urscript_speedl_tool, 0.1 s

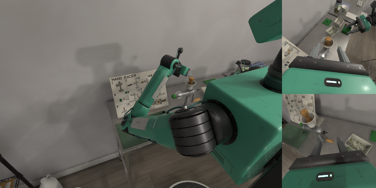R 528 547 855, -66 57 49, 59 -1 81, 52. L 269 448 809, 62 57 54, 66 0 -75, 60. Base. Camera 796, -1 60 80, 100 1 0

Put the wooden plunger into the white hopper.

halt
